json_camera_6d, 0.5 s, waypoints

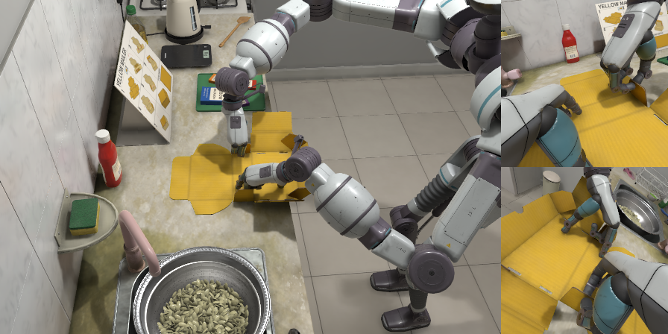R -40 -68 1712, -3 44 90, 3 90 -44, 0, tips 25 47 132, 28 65 134, 8 56 79. L 27 60 1624, -3 39 92, 100 -2 4, 84, tips 22 14 150, 22 -125 154, 9 -54 92. Base. Camera 2112, 1 -70 -71
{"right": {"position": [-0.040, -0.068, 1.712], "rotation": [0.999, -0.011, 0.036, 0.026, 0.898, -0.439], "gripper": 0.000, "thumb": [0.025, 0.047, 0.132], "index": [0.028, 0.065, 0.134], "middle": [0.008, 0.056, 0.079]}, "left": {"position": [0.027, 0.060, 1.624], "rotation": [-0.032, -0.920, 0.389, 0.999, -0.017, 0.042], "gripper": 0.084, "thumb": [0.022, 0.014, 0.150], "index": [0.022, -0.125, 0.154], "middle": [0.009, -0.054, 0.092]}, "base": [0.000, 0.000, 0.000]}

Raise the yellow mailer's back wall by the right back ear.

{"right": {"position": [-0.078, -0.062, 1.710], "rotation": [0.998, -0.039, 0.054, 0.058, 0.898, -0.436], "gripper": 0.000, "thumb": [0.027, 0.062, 0.124], "index": [0.031, 0.051, 0.125], "middle": [0.008, 0.056, 0.079]}, "left": {"position": [-0.006, 0.069, 1.626], "rotation": [-0.080, -0.918, 0.389, 0.996, -0.056, 0.072], "gripper": 0.060, "thumb": [0.018, 0.008, 0.151], "index": [0.021, -0.112, 0.157], "middle": [0.009, -0.054, 0.093]}, "base": [0.000, 0.000, 0.000]}
